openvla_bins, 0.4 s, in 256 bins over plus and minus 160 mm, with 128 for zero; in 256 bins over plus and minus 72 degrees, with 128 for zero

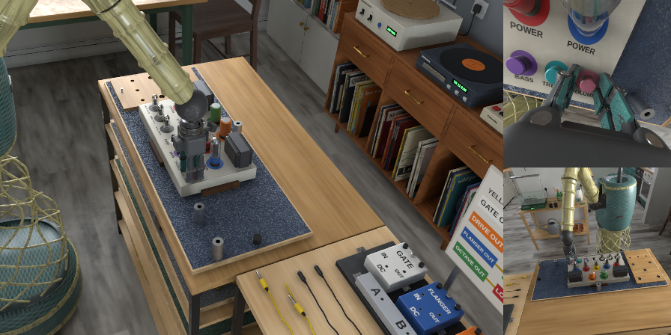R -172 8 1485, -7 74 67, 43 63 -65, 36. Base. Camera 1096, 8 -74 -67

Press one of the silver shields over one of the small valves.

135 93 103 128 128 128 82 128 128 128
